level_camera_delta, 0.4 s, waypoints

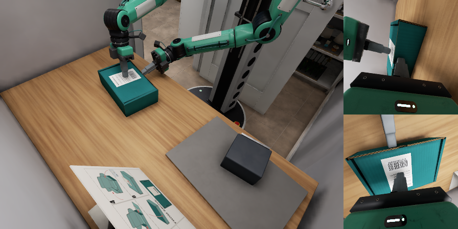R -163 553 643, 6 96 -28, 60 -26 -76, 0. L -93 584 695, -77 27 -58, 21 96 16, 0. Base. Camera 642, 5 78 62, 100 -6 0

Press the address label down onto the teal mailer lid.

R527507521502499499500 L498500498500501500501 B500500500
